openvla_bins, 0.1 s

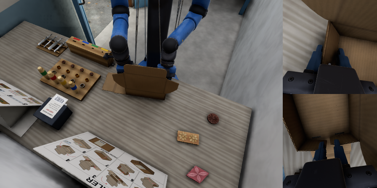R -78 -90 868, 8 55 83, -15 83 -53, 22. L 121 -35 874, -8 90 44, -99 -14 10, 37. Base. Camera 770, -1 -51 -86

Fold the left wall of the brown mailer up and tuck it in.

128 128 128 128 128 128 66 131 128 128 127 129 128 83 128 128 128
